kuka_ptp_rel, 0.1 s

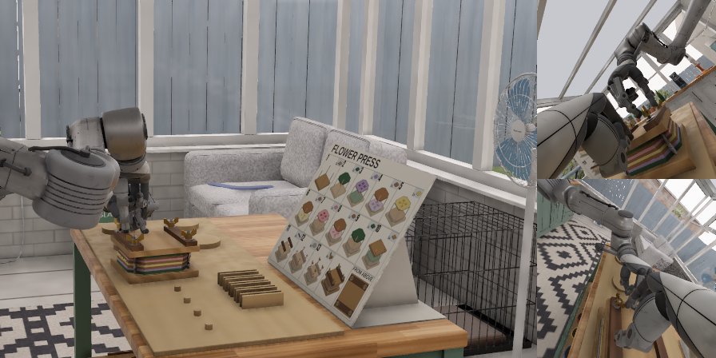R joints 63 36 -64 111 63 -61 15, 589 27 111, 0 0 -100, 35 94 1, 26, tips 14 22 134, 16 80 135, 7 47 79, -11 44 71. L joints 23 38 -22 99 118 -39 -68, 634 77 81, 31 -73 -61, -23 56 -80, 0, tips 23 -48 87, 19 -52 134, 6 -47 81, -10 -43 72. Torso joints 738. Base. Camera 274 -1629 526, 34 92 -19, 94 -34 3

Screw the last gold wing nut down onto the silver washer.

R: PTP_REL {A1 -0.40, A2 0.55, A3 0.07, A4 1.13, A5 -0.31, A6 -0.06, A7 0.24}
R: GRIP(26.1)
